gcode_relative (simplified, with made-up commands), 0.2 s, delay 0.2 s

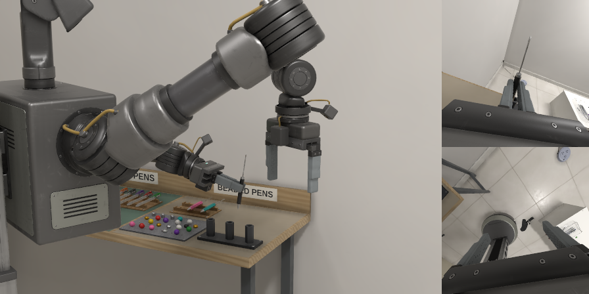R 427 -347 277, 0 0 -100, 0 -100 0, 110. L 595 44 148, 48 -83 -29, -84 -53 10, 11. Camera -478 -1349 640, 58 79 -21, 81 -59 -1

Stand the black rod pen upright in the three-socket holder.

T1 G91 G1 X0.0 Y0.1 Z0.0
T2 G91 G1 X0.1 Y-6.2 Z-4.1 A-0.4 B-1.1 C-0.9 S8.5
